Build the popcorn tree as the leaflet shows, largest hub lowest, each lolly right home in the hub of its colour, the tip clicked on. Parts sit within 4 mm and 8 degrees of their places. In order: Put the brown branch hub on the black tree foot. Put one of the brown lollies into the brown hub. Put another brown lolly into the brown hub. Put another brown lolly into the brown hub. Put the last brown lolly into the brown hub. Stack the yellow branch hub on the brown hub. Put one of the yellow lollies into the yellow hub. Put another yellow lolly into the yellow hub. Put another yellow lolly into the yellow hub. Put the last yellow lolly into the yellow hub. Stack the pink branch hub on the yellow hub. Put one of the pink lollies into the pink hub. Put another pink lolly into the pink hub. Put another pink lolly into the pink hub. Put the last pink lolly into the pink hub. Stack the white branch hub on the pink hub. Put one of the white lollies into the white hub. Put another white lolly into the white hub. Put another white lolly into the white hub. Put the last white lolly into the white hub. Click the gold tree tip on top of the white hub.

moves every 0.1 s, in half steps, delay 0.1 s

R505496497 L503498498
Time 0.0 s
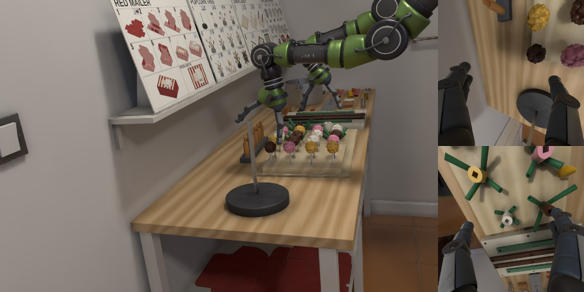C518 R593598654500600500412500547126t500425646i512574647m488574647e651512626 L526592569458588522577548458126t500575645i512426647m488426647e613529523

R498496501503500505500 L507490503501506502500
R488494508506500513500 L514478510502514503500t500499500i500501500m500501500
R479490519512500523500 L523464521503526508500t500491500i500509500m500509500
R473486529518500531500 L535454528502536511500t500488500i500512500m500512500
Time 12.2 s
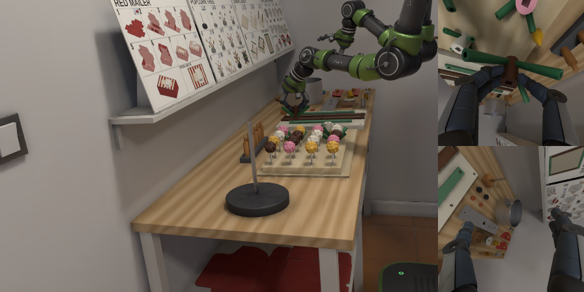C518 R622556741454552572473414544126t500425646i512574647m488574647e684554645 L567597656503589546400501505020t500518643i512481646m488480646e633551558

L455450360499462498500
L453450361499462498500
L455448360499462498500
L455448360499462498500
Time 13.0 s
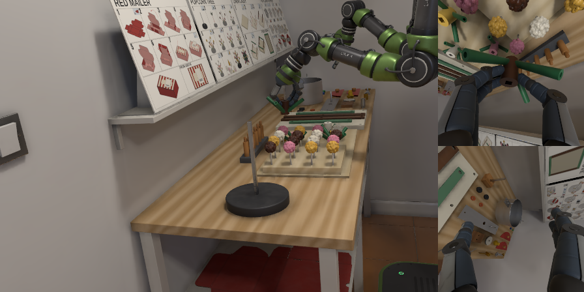C518 R622556741454552572473414544126t500425646i512574647m488574647e683554645 L552582614487589544406503466020t500518643i512481646m488480646e641554543

L453448361499462498500
L453448361499462498500
L453450361499462498500
L452450359499460498500
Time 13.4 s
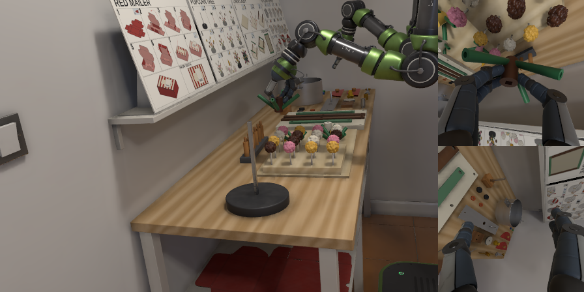C518 R622556741454552572473414544126t500425646i512574647m488574647e683554645 L545574593480589540415504448020t500518643i512481646m488480646e642554541

L452452359499460498500
L452452359499460498500
L452454359498462497500
L452454359499462498500
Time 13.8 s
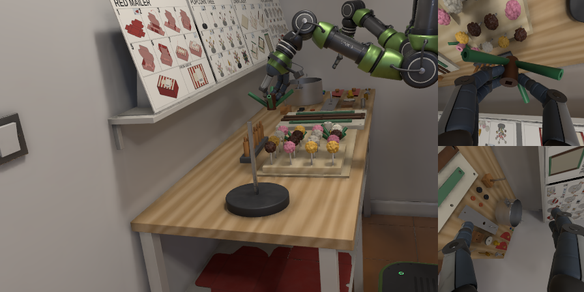C518 R622556741454552572473414544126t500425646i512574647m488574647e683554645 L537567572473590535427505432020t500518643i512481646m488480646e639554540

L454456358499462498500t500480491
L454458358499460498500
L453460357498460497500
L451464358498460497500
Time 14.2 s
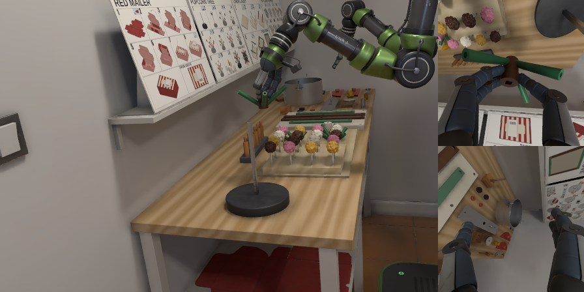C518 R622556741454552572473414544126t500425646i512574647m488574647e683554645 L530560551468590530442506419020t500518643i512481646m488480646e632553540

L452466359499460498500
L455470367499462498500
L461474380499466498500
L471488407499474498500
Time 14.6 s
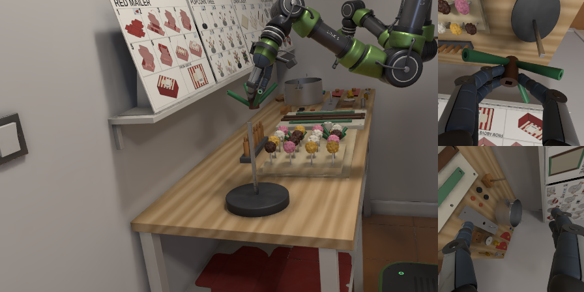C518 R622556741454552572473414544126t500425646i512574647m488574647e683554645 L522555530464590522460507408020t500518643i512481646m488480646e621550536

L482504435499482498500
L492512465
L496514483
hold
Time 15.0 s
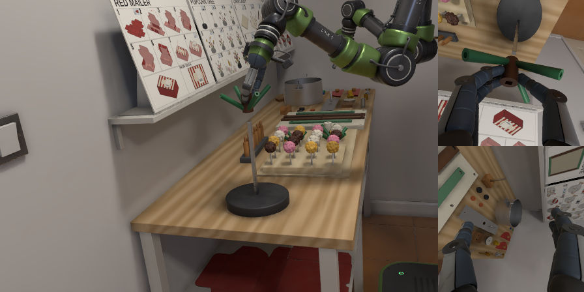C518 R622556741454552572473414544126t500425646i512574647m488574647e683554645 L518555517462591518471507405020t500518643i512481646m488480646e616549534

hold
hold
hold
hold
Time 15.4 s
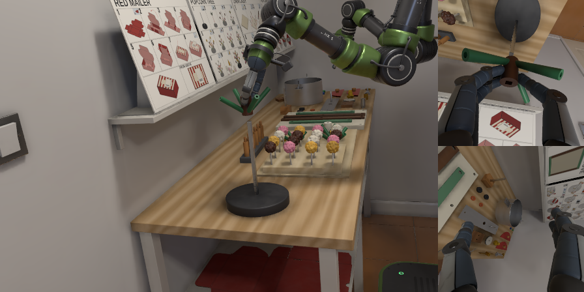C518 R622556741454552572473414544126t500425646i512574647m488574647e683554645 L517556517462591517472507404020t500518643i512481646m488480646e617549533

hold
L503498501
L504498502t500480492i500520491m500522491
hold
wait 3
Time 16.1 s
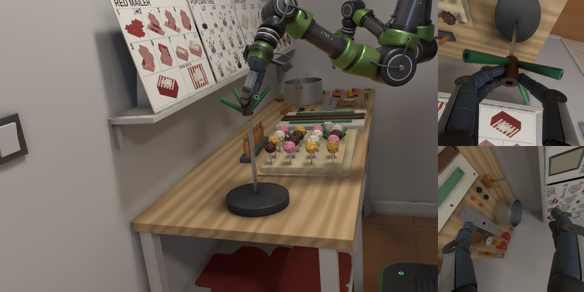C518 R622556741454552572473414544126t500425646i512574647m488574647e683554645 L517556517462591517472506404020t500519644i512482645m488481646e617549534

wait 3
L506510501496498505500
L509522503493496507500
L509526503493496507500
L507522503
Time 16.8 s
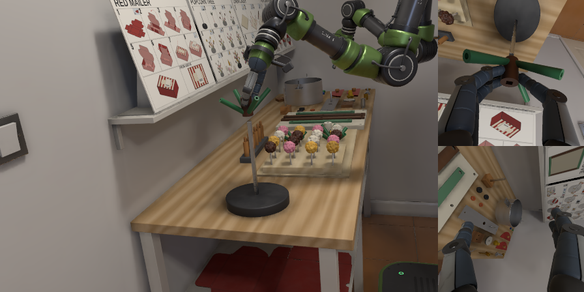C518 R622556741454552572473414544126t500425646i512574647m488574647e683554645 L518558517461591516472505404020t500519644i512482645m488481646e618550534

L504516502
L503514501
L502514499
L502512499
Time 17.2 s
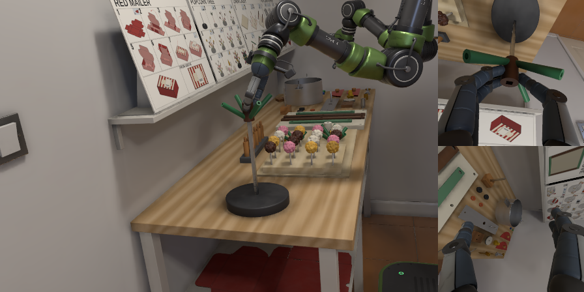C518 R622556741454552572473414544126t500425646i512574647m488574647e683554645 L518561518459590513473502404020t500519644i512482645m488481646e622550535

L502510499
L502508499
hold
hold
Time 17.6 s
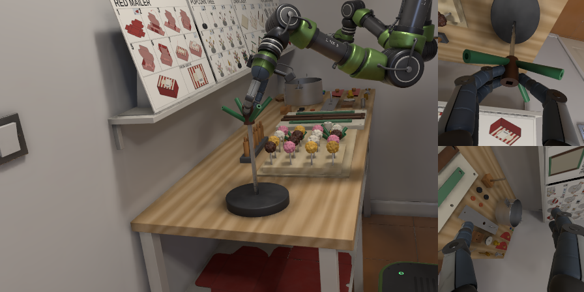C518 R622556741454552572473414544126t500425646i512574647m488574647e683554645 L518563518459590513474502404020t500519644i512482645m488481646e622551535

hold
hold
L504518500
L504538500
L503564498
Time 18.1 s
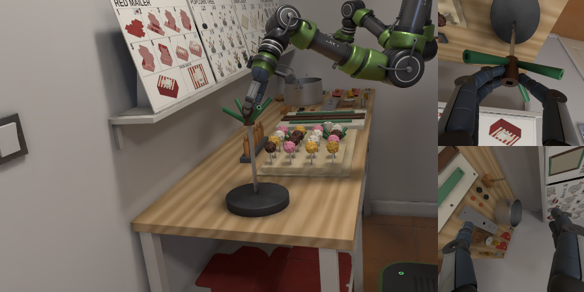C518 R622556741454552572473414544126t500425646i512574647m488574647e683554645 L518564518459590513473502404020t500519644i512482645m488481646e623551535

L502584499
L502596499
L502606499
L503610498
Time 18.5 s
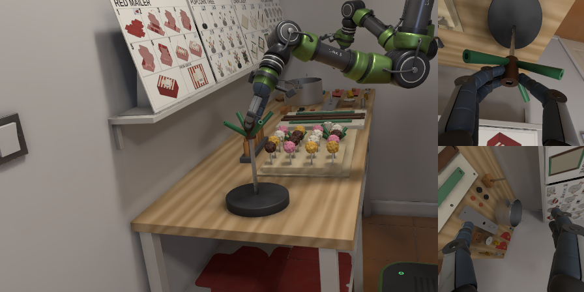C518 R622556741454552572473414544126t500425646i512574647m488574647e683554645 L518575518459590513473502404020t500519644i512482645m488481646e627552535

L502610499
L503612498
L503610498
L503606498
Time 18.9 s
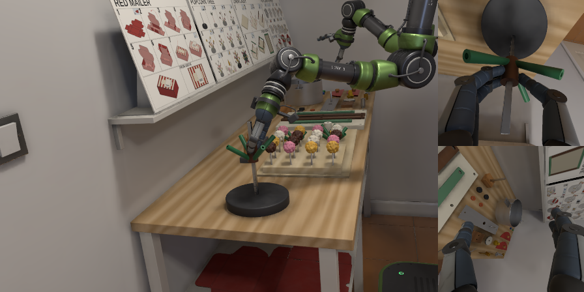C518 R622556741454552572473414544126t500425646i512574647m488574647e683554645 L518592518459590513473502404020t500519644i512482645m488481646e631553536

L503600498
L502586499
L501570497
L501552497
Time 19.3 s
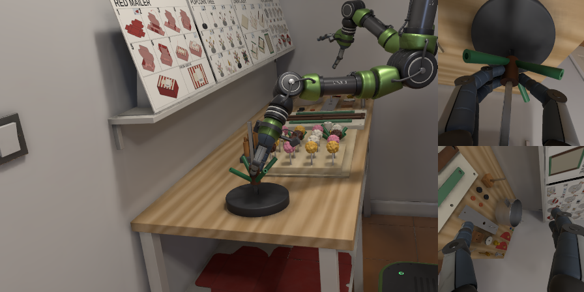C518 R622556741454552572473414544126t500425646i512574647m488574647e683554645 L518608517459590513473502404020t500519644i512482645m488481646e631553536

L502540499
hold
hold
hold
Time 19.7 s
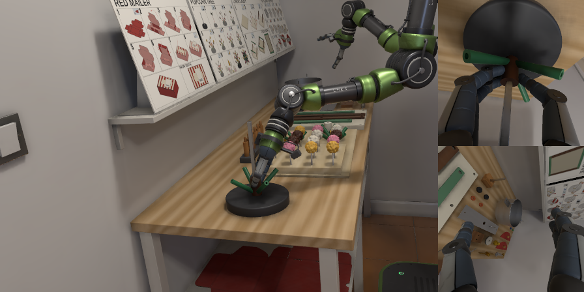C518 R622556741454552572473414544126t500425646i512574647m488574647e683554645 L518615518459590513473502404020t500518644i512482645m488481646e631553536

L501506497
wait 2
L501502497t500484494i500514495m500516493
L501500497t500494498i500505498m500506498
Lt500501500i500499500m500499500
Lt500502500i500498500m500498500
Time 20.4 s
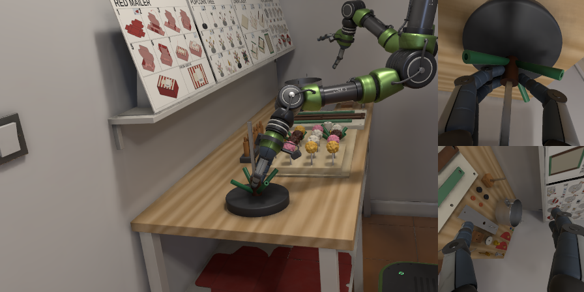C518 R622556741454552572473414544126t500425646i512574647m488574647e683554645 L518615517459590513473502404021t500519644i512481645m488480646e631553536

Lt500503500i500498500m500498500
L502500499t500504500i500497500m500497500
Lt500507501i500494501m500495501
Lt500506501i500493501m500495500
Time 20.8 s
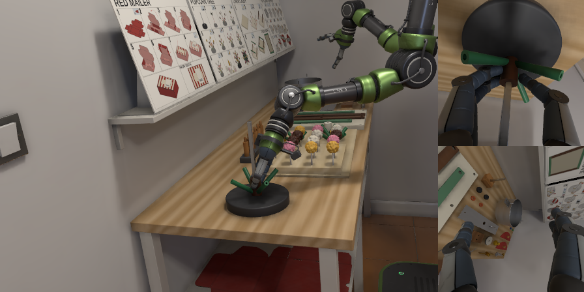C518 R622556741454552572473414544126t500425646i512574647m488574647e683554645 L518615517459590513473502404028t500522644i512478645m488477646e631553536

Lt500505501m500497500
Li500498500
L504494500
L512476497
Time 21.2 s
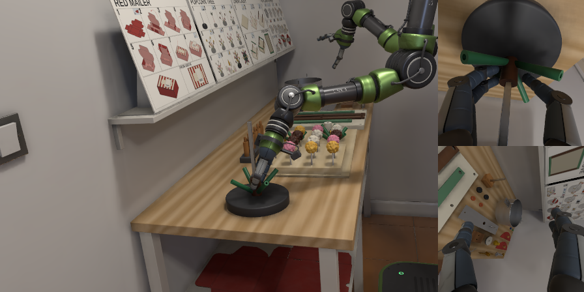C518 R622556741454552572473414544126t500425646i512574647m488574647e683554645 L518615517459590513473502404039t500528645i512472646m488473646e631553536

L524454496t500505500i500496500m500495500
L538434511500506500500t500507500i500494500m500493500
L551424534500516500500
L559426569500528500500t500503500
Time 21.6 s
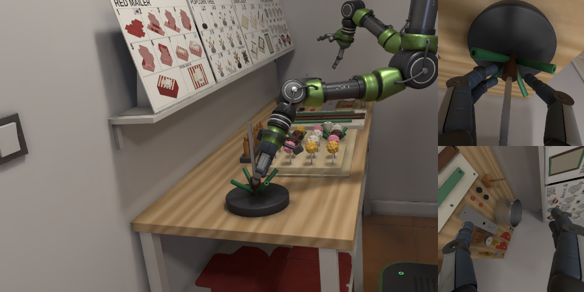C518 R622556741454552572473414544126t500425646i512574647m488574647e683554645 L520610517459590513473502404046t500532645i512469646m488469646e634553536

L563434597500538500500
L565446620500544500500
L566456629500548500500
L567464633498550501500
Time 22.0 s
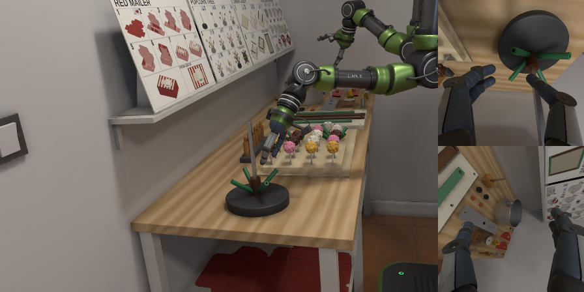C518 R622556741454552572473414544126t500425646i512574647m488574647e683554645 L529599530462590520458502409052t500535645i512466646m488466646e644554538

L568472635500550500500
L569480636500550500500
L567490637500552500500
L567500637500552500500
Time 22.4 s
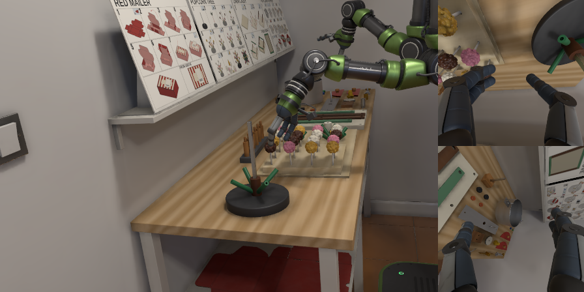C518 R622556741454552572473414544126t500425646i512574647m488574647e683554645 L539595550468591528436500423052t500535645i512466646m488466646e654554537

L566508636500552500500
L561512625501548502500
L554518610500542500500
L540528581502530499500
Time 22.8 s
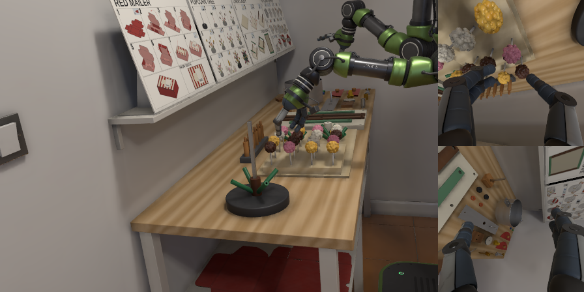C518 R622556741454552572473414544126t500425646i512574647m488574647e683554645 L549595571476591534418500443052t500535645i512466646m488466646e658553534

L526536555502520499500
L514534529
L506524513
L503512505
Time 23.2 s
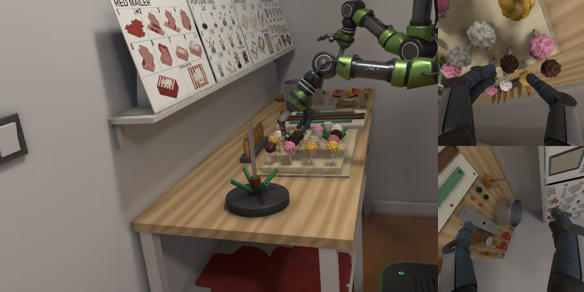C518 R622556741454552572473414544126t500425646i512574647m488574647e683554645 L554600582481591537411500454052t500535645i512466646m488466646e659553532

hold
hold
hold
L500514500
L499530503t500496500i500504500m500504500
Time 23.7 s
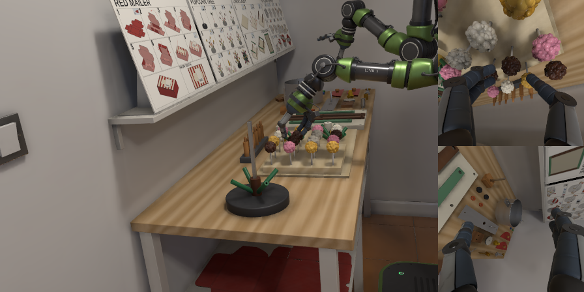C518 R622556741454552572473414544126t500425646i512574647m488574647e683554645 L555601583481591538411500455052t500535645i512466646m488466646e659553532

L498542504t500497500i500502500m500502500
L498544504t500494499i500504500m500504500
L498532504t500499500i500500501m500500501
Lt500497500i500503500m500503500
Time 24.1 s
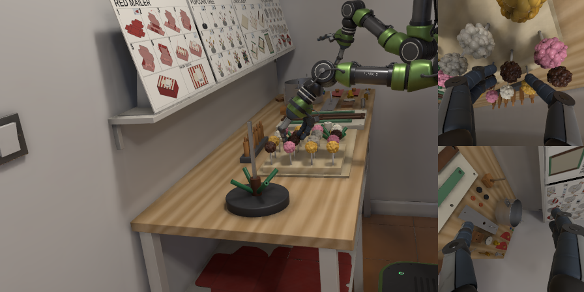C518 R622556741454552572473414544126t500425646i512574647m488574647e683554645 L554606583481591538411500455046t500532645i512469646m488468646e658553532

L502506499t500500501i500501500m500502500
Lt500497500i500503500
Li500503500m500503500
Lt500495500i500510500m500510500
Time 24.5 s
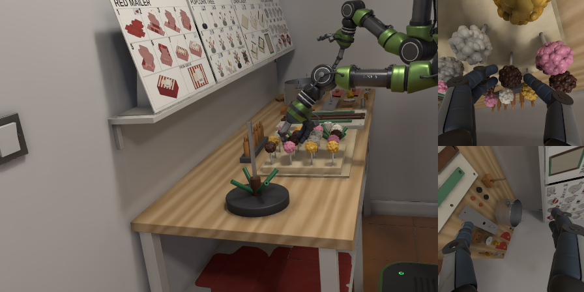C518 R622556741454552572473414544126t500425646i512574647m488574647e683554645 L554609584481591538411500455042t500530645i512470646m488470646e658553533

Li500505500
Lt500496500i500505500m500505500
Lt500497499i500500499m500500499
Lt500494498i500503499m500502499
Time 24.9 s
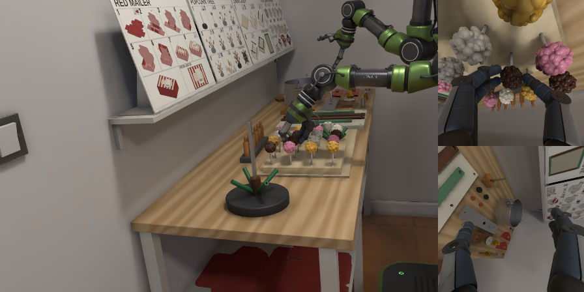C518 R622556741454552572473414544126t500425646i512574647m488574647e683554645 L554609584481591538411500455034t500527646i512476647m488476647e658553533

Lt500491497i500505498m500505498
Li500506499
Li500507498m500507498
hold
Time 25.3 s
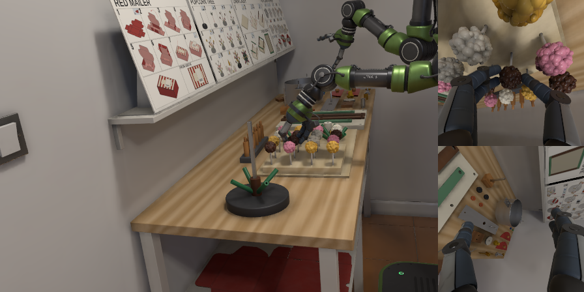C518 R622556741454552572473414544126t500425646i512574647m488574647e683554645 L554609583481591538411500455032t500525645i512476646m488475646e658553533

hold
L502484499t500491498i500508498m500508498
L502466499t500490497m500509498
L502450499
L502442499i500508498
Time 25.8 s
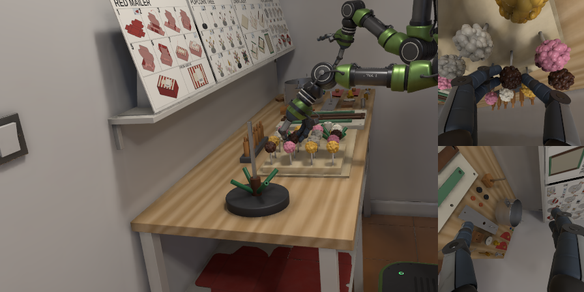C518 R622556741454552572473414544126t500425646i512574647m488574647e683554645 L554606584481591538411500455031t500524644i512476646m488476646e658553533

L502444499
L502452499
L502466499
hold
